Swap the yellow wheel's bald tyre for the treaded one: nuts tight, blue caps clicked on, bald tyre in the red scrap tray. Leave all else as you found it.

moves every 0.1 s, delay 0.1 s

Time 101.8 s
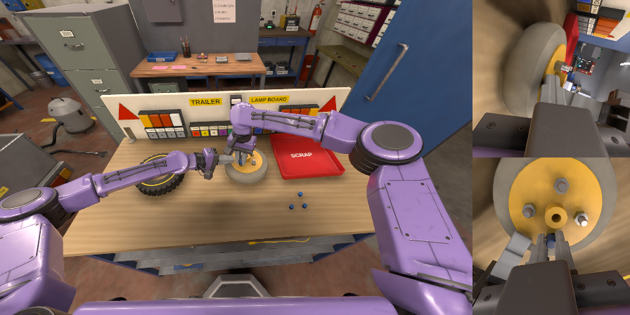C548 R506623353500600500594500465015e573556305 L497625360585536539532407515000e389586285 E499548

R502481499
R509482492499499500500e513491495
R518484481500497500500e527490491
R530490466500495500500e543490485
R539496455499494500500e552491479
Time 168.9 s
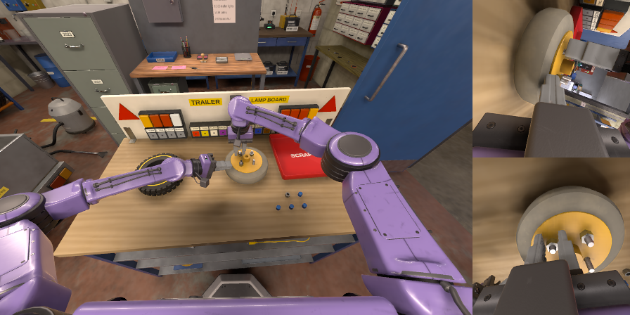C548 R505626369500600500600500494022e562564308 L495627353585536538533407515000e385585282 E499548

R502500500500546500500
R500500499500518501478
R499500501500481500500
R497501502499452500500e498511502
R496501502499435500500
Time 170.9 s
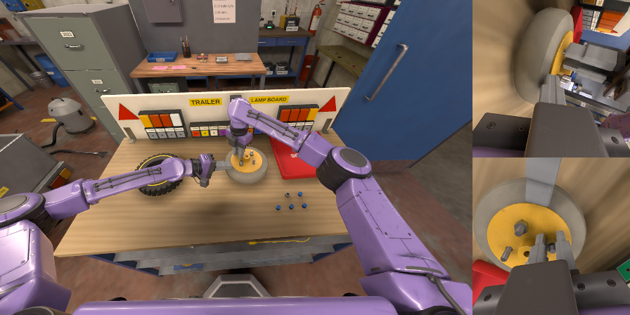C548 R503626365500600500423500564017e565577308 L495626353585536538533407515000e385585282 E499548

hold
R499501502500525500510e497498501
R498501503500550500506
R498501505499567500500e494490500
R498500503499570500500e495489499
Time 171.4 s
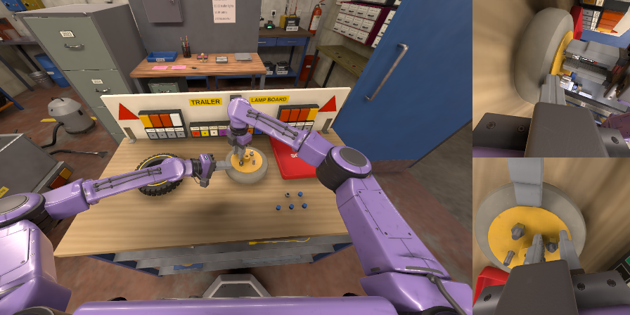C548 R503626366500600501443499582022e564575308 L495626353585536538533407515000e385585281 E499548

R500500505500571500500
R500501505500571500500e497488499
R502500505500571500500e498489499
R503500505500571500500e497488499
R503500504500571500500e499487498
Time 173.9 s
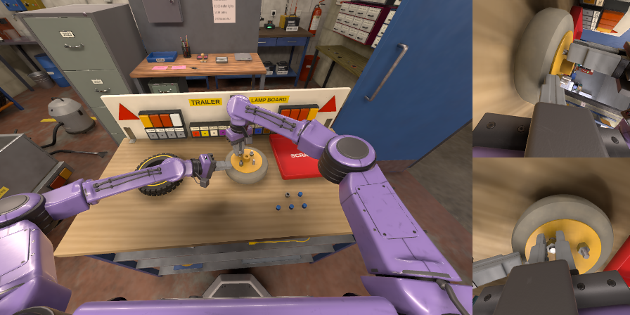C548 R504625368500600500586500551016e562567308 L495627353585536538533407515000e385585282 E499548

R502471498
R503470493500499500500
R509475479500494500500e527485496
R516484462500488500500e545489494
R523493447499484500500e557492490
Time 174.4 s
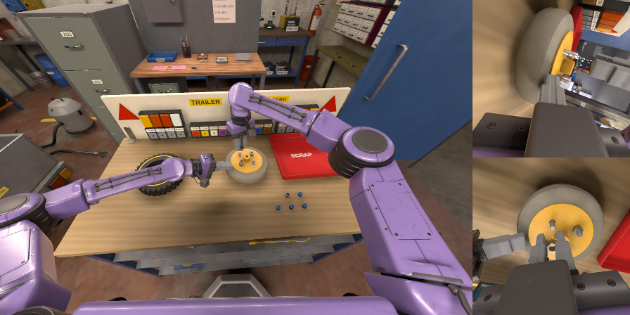C548 R506614363500600501584500554016e565561307 L495627353585536538533407515000e385586282 E499548

R526498438499482500500e558494486
R527501434498482499500e555495482
R527501433498481499500e551499480
R527502433498481499500e547501478
R526506435499480500500e543504477
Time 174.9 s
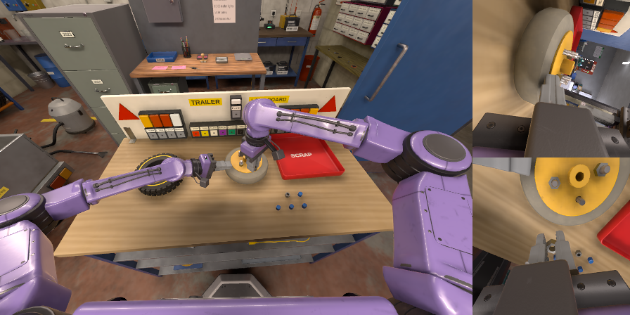C548 R517612335500600501566499576016e591558300 L495627353585536538533407515000e385585282 E499548

R523521442499483500500e536511480
R519538453499487500500e528520485
R512553470498492499500e516528494
R506560486e507532500
R501552496e501529503
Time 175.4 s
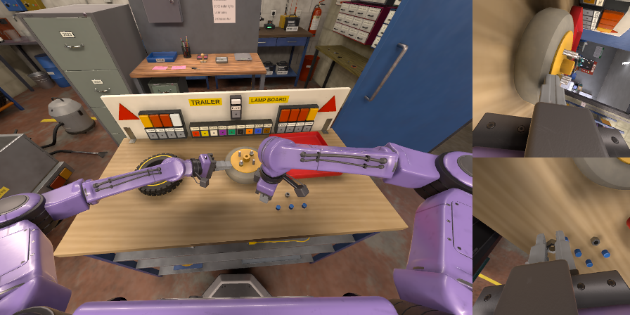C548 R525624314500600500549500587016e606565293 L495627353585536538533407515000e384585282 E499548

R500539500
R500526501501500501500
R500519501
R500512501
hold
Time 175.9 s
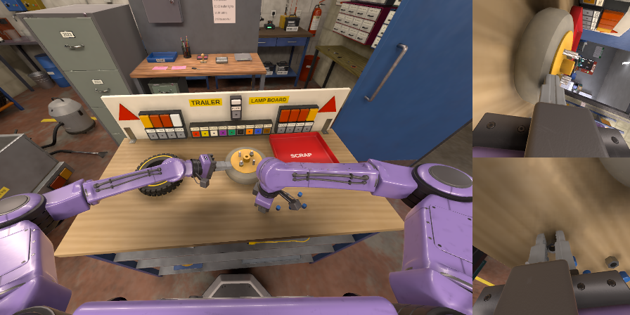C548 R526642313500600500548500588016e606575293 L495627353585536538533407515000e385586282 E499548

hold
hold
R500502501500500500510
hold
hold
hold
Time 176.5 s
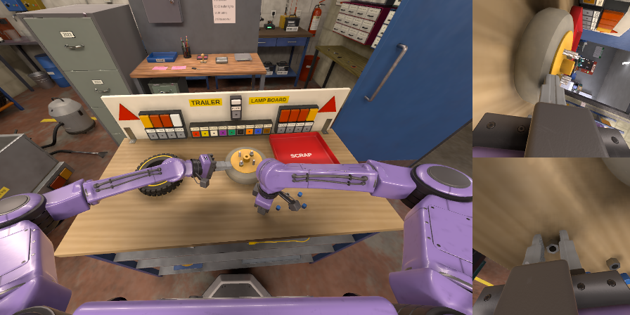C548 R526643313500600500548500588026e606575293 L495627353585536539533407515000e385586282 E499548

R500494501
R500482501
R500464502e501482498
R500447503e500474497
R498441514499497500500e497472499
R496444531499492500500e489474504
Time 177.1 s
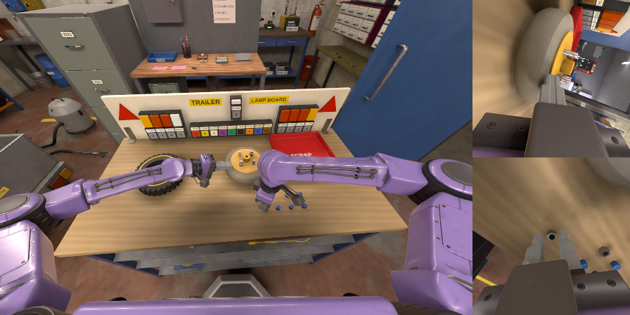C548 R526634313500600500548500588026e607569293 L495627353585536538533407515000e385586282 E499548

R494458549499486500500e481485511
R493476562500482500500e474497517
R492491570500480500500e469509521
R492499574500480500500e464512522
R492502574501480500500e461514521
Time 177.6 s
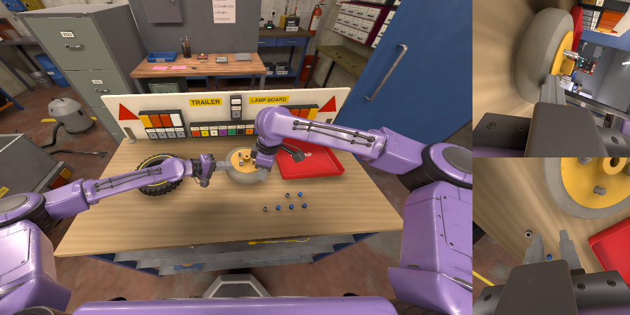C548 R523614334500600499528501596026e598563298 L495627353585536539533407515000e385585282 E499548

R492502573501480500500e454514521
R493506564501482500500e457514516
R494513550501486500500e464514511
R497520532502491500500e476515508
R499526517
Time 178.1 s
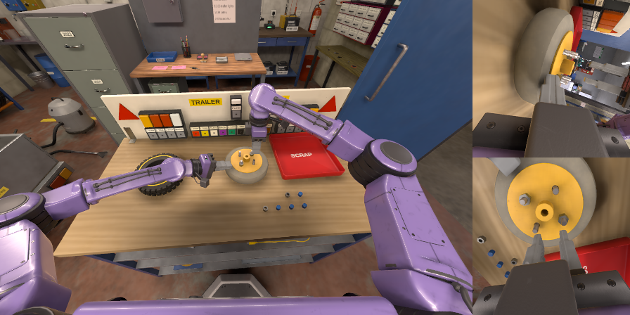C548 R520615364500600499499501600026e579569306 L495627353585536539533407515000e385585282 E499548

R500526506501509500500
R499522500501530500500
R499516499501547500496e504499499
R499514498500556500500e503496499
R499512498500547500500e501498500
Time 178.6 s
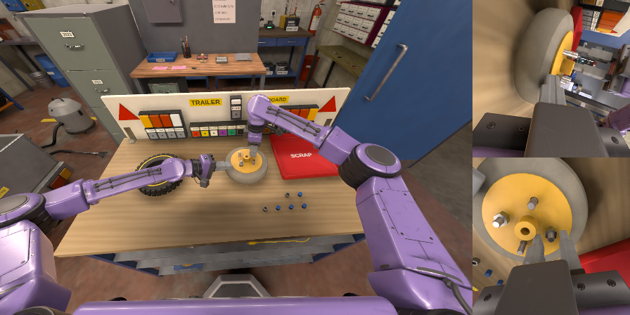C548 R519625368500600500526500597026e577572307 L495627353585536539533407515000e385585282 E499548

R499507499500528500500
hold
hold
hold
hold
hold
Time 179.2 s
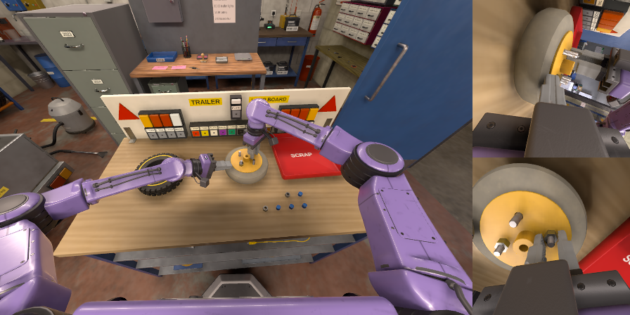C548 R519627367500600500564500577022e578571307 L495626353585536539533407515000e385585282 E499548

R501501502499486500500
R501501503499475500478
R501501502500477500500
hold
R500501501
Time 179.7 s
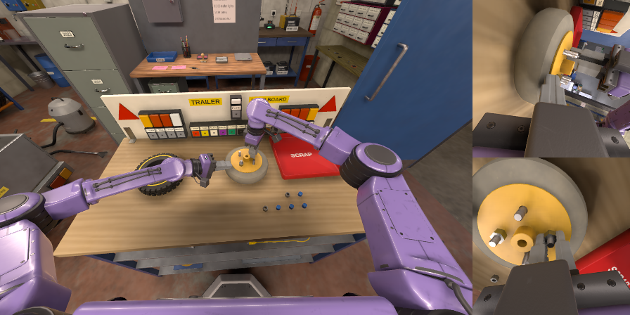C548 R519627367500600500544500590016e577572307 L495626353585536539533407515000e385585282 E499548

R500501501500496500500
R500501502500477500500e499508501
R501501504500455500500
R500501505500440500500e496514501
R500500505500436500500e495514501
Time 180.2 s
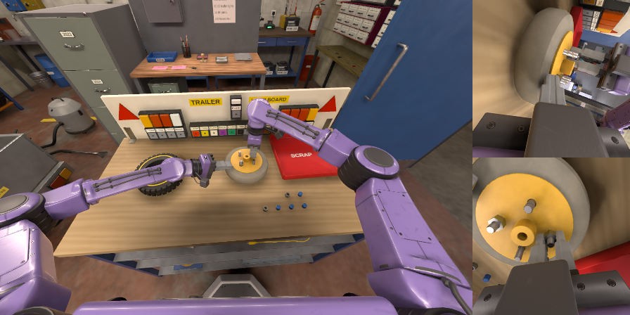C548 R519627368500600500519500598016e577574307 L495627353585536539533407515000e385585282 E499548

R499500505500435500500e494513501
R498500505500435500500e494512500
R497500504500435500500e492511501
R497500504500435500500e493510500
R496500503500434500500e492511500
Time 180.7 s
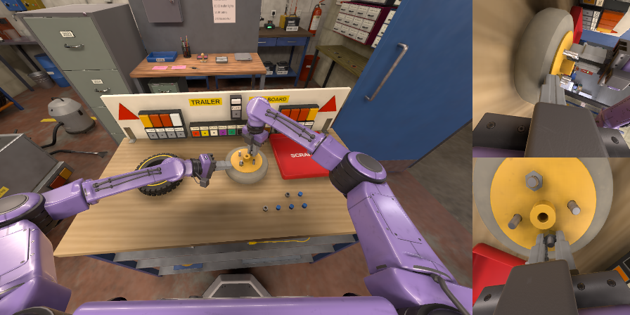C548 R519627369500600500420500559016e575580307 L495626353585536539533407515000e385585282 E499548

R496500502500434500500e492511500
R496500501500435500500e493510500
R496500500500435500500e494511499
R496500500500435500500e494510499
R496500499500438500500e496509498
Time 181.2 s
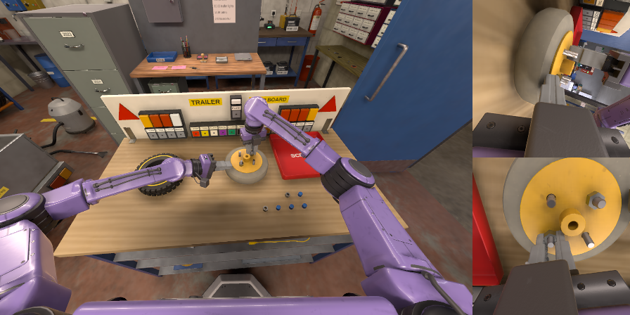C548 R517627370500600500404500471016e571585307 L495627353585536539533407515000e385585282 E499548

R498501499500458500500e498506499
R499501500500483500510
R501501502500519500506
R502501503500548500500e504493500
R504500503500565500500
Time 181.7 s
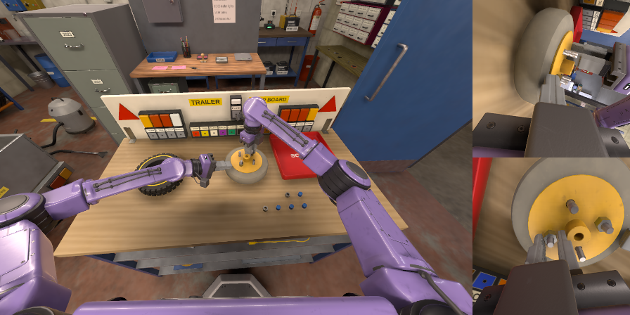C548 R516627369500600500430500429022e570587307 L495627353585536539533407515000e385585282 E499548

R504500502500570500500e506489501
R505501502500571500500e507491500
R505501501500571500500e507491500
R504501500500571500500e507490500
R504500498500571500500e507487501
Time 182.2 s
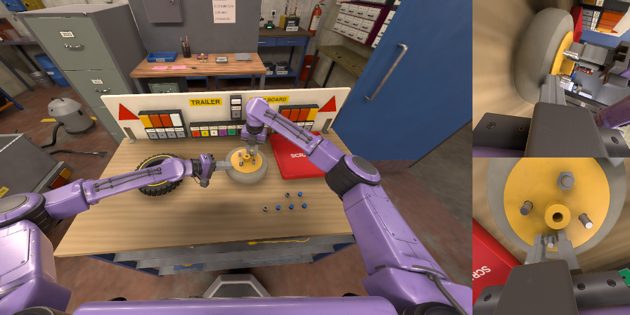C548 R518627370500600500408500538022e573583307 L495627353585536539533407515000e385585282 E499548

R503501497500571500500e509487499
R502500497500571500500
R502501497499571500500e507487498
R501500497499571500500
R499501497499571500500e502487499
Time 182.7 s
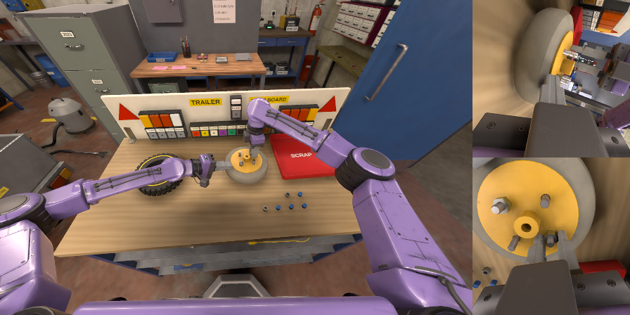C548 R520627368500600500495500600022e576576307 L495627353585536539533407515000e385585282 E499548

R499500497500567500500
R499501498500546500500
R500500500500518500478e502498499
R501501502500481500500
R501501504500452500500e499513501
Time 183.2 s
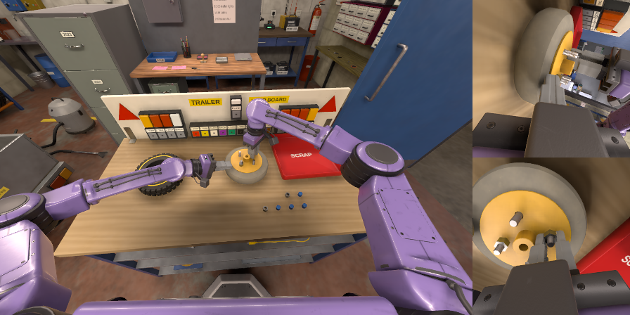C548 R519627367500600500561500579016e577571307 L495627353585536539533407515000e385586282 E499548

R501501505500435500500e497514502
R500501506500429500500e495517501
R499501506500428500500e493515502
R498501505500429500500e492514502
R497501505500429500500e493514500
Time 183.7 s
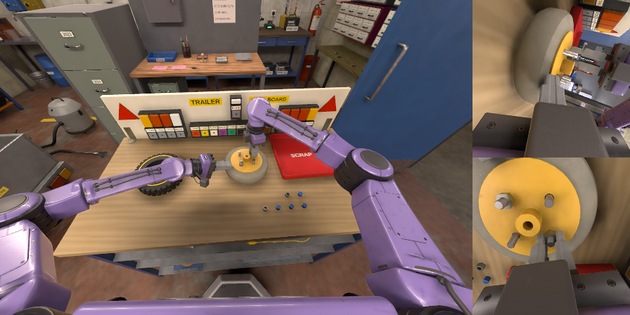C548 R519627369500600500464500593016e576577307 L495626353585536539533407515000e385585282 E499548

R497501504500429500500e492513501
R496501503500429500500e493512500
R496501503500430500500e492511500
R495501502500430500500e491512500
R495501501500429500500e493511499
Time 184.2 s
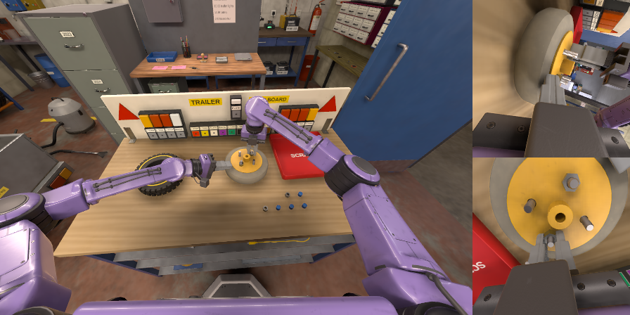C548 R518627370500600500402500520016e573583307 L495627353585536539533407515000e385585282 E499548

R495501500500429500500e495511498
R496501499500433500500e495511499
R497501499500454500500
hold
R499501501500494500500
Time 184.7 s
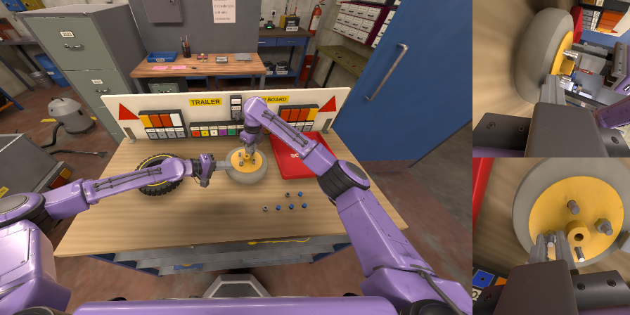C548 R516627369500600500433500426016e570587307 L495627353585536539533407515000e385585282 E499548

hold
hold
R501501502500525500510
R502501503500550500506e505491500
R504501503500567500500e506491500
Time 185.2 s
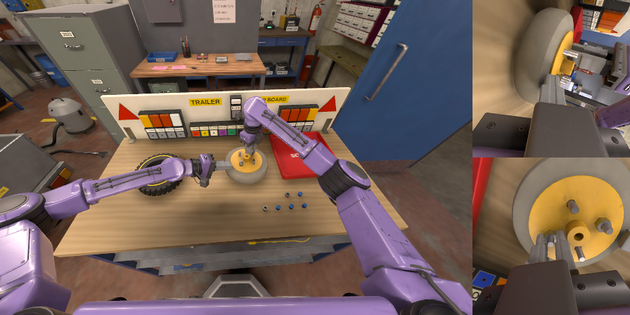C548 R517627369501600500425500434025e570587307 L495627353585536539533407515000e385585282 E499548

R502501502500571500500e505491500
R505501502500571500500
R505500501500571500500e508488500
R505500500500571500500e509489499
R504500499500571500500e508490499
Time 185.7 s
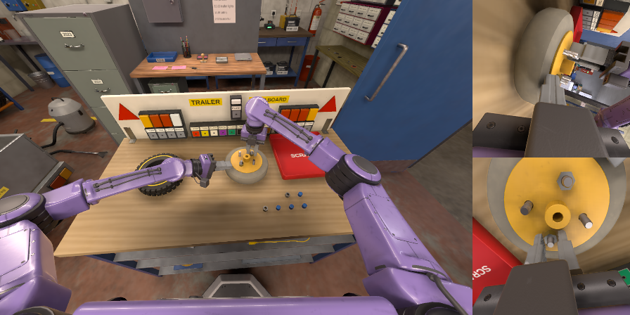C548 R518627370500600500404500527022e573582307 L495627353585536539533407515000e385585282 E499548

R503501498500571500500e508488499
R502501497500571500500
R501501496500571500500e507486499
R501500496500571500500e505487498
R499500496499571501500e504489499
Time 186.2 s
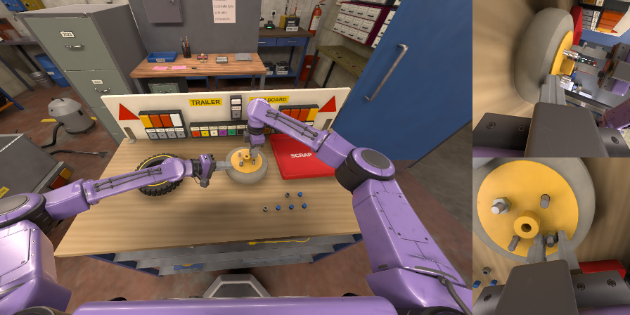C548 R519627368500600501495499600022e576576307 L495627353585536538533407515000e385585282 E499548

R499500498499567501500e502486499
R499501498499546500500
R499501500500518500478
R500500502500481500500e499505501
R501500504500452500500
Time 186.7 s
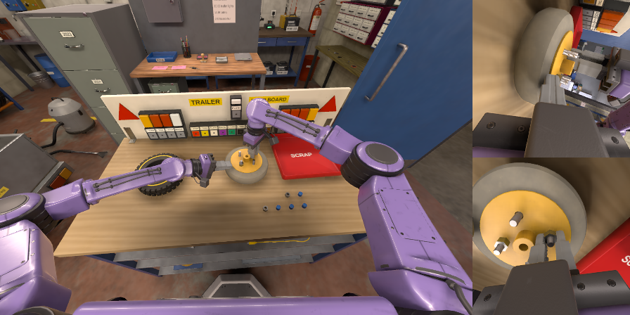C548 R519627367500600500561500579016e577571307 L495627353585536538533407515000e385585282 E499548

R501500505500435500500e498515501
R500500506500430500500e496515500
R499500506500429500500e494515501
R498500505500429500500e493514501
R497500505500429500500e493514500
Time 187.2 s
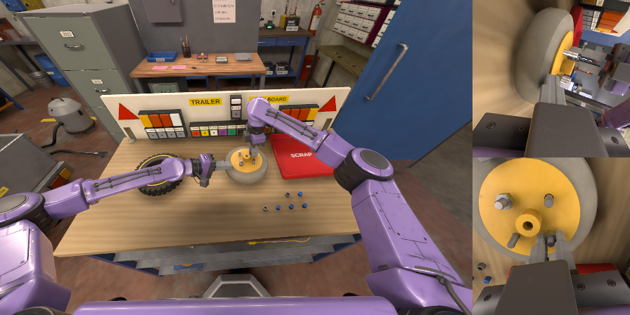C548 R519627368500600500476500597016e576577307 L495626353585536538533407515000e385585282 E499548

R497500504500429500500e493514500
R496500503500429500500e493512500
R496500503500429500500e492512500
R495500501500429500500e493510500
R495500501500429500500e493511499
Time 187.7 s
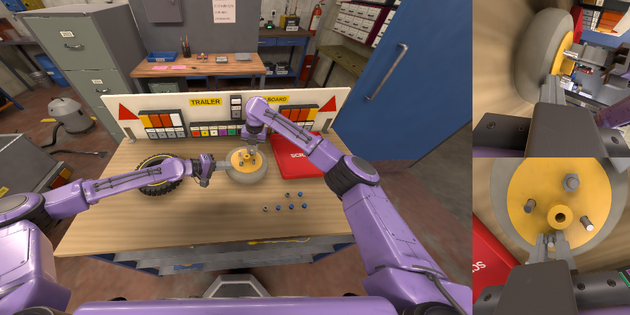C548 R518627370500600500400500509016e573583307 L495626353585536538533407515000e385585282 E499548

R496500499500429500500e495511499
R496500499500433500500e495510499
R497500499500454500500
R499500500500482500510
R501501502500519500506
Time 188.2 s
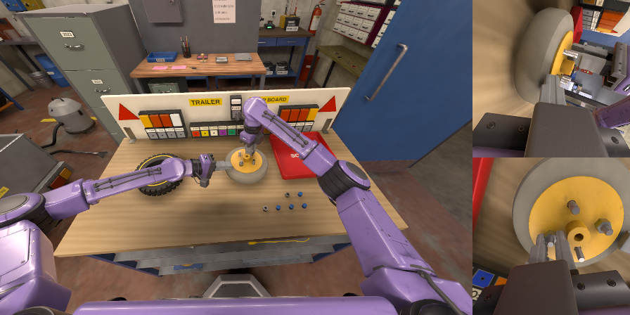C548 R516627369500600500435500424016e570587307 L495627353585536538533407515000e385585282 E499548

R502501503500548500500e503492501
R504501503500565500500
R504500502500570501500e505490502
R505500502500571500500e506490500
R505501500500571500500e507490500
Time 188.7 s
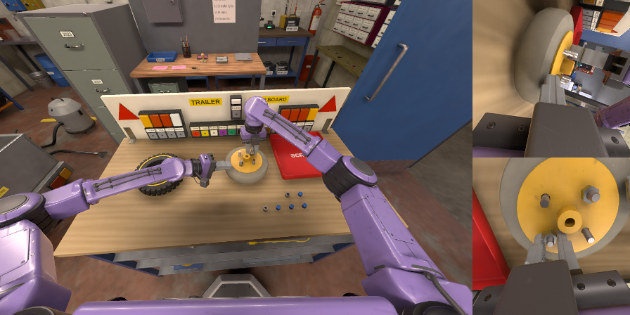C548 R518627370500600501400500494022e572584307 L495627353585536538533407515000e385585282 E499548

R504501499500571500500e507489500
R504501498500571501500e509488500
R503500498500571501500e506488501
R502500497499571501500
R502500497499571500500e504488500
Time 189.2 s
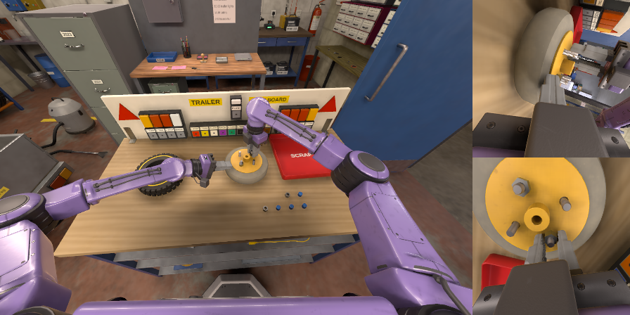C548 R519627369500600501452499588022e575579307 L495627353585536538533407515000e385585282 E499548

R501501497499571500500
R499501497500571500500e502487500
R499501497500567500500
R499501498500546500500
R500500500499518500478
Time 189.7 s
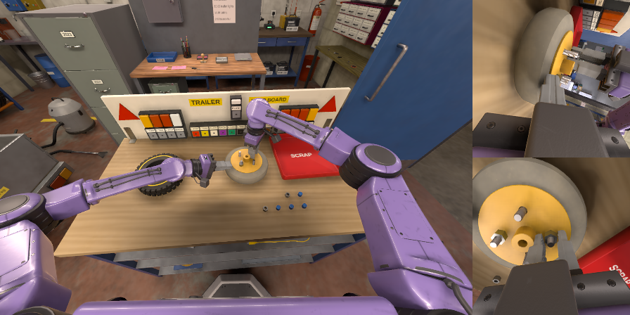C548 R519627367500600500548500588022e577573307 L495627353585536538533407515000e385585282 E499548

R501500502499481500500e501506499
R501500504500452500500
R501500505500435500500e498516501
R501500505500430500500e496516501
R500500506500429500500e496516500
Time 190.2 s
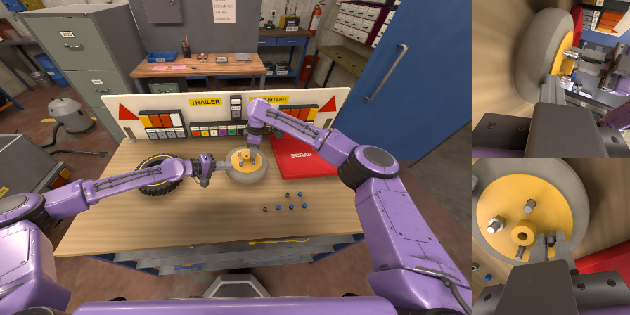C548 R519627368500600500520500598016e577574307 L495627353585536538533407515000e385585282 E499548

R499500505500429500500e494513501
R498500505500429500500e491512502
R497500504500429500500e492512501
R496500504500429500500e492511500
R496500503500429500500e492512500
